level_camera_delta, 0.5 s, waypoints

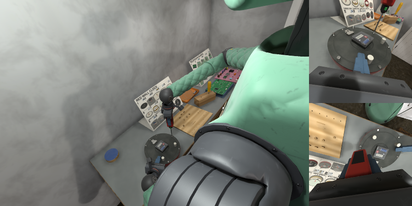R -7 690 690, 0 100 0, -21 0 -98, 42. L -106 835 514, 19 40 90, 98 0 -21, 0. Base. Camera 888, -10 60 79, 99 16 0

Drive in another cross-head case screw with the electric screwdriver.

R499509500500500500490 L501510499497500500500 B500500500
